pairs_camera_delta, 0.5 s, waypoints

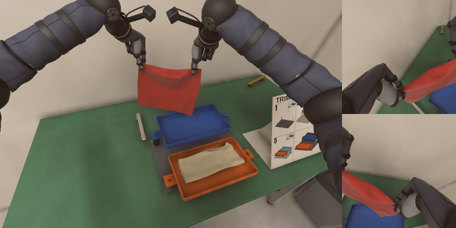R 81 -161 553, -13 69 71, 16 -69 70, 0, tips 14 31 124, 18 45 124, 6 45 63, -10 43 56, -22 42 51. L -102 -186 576, 12 72 68, -16 69 -70, 2, tips 15 -26 124, 19 -40 122, 7 -45 63, -10 -43 56, -22 -42 51. Base. Head 3 45. Camera 616, 0 -71 -71

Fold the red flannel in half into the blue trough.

R: position x=-3 y=+0 z=+0 rotation rx=+0.0 ry=+0.1 rz=-0.1 thumb thumb_x=+3 thumb_y=+16 thumb_z=-5 index index_x=+2 index_y=-12 index_z=-6 middle middle_x=+0 middle_y=+0 middle_z=+0 ring ring_x=+0 ring_y=+0 ring_z=-1 little little_x=+0 little_y=+0 little_z=+0 | L: position x=-3 y=+0 z=-1 rotation rx=+0.1 ry=+0.1 rz=-0.1 grip=-2 thumb thumb_x=+1 thumb_y=-16 thumb_z=-4 index index_x=+1 index_y=+10 index_z=-5 middle middle_x=+0 middle_y=+0 middle_z=+0 ring ring_x=+0 ring_y=+0 ring_z=+0 little little_x=+1 little_y=+1 little_z=+0 | base forward=-9 left=+1 turn_left=-6.5
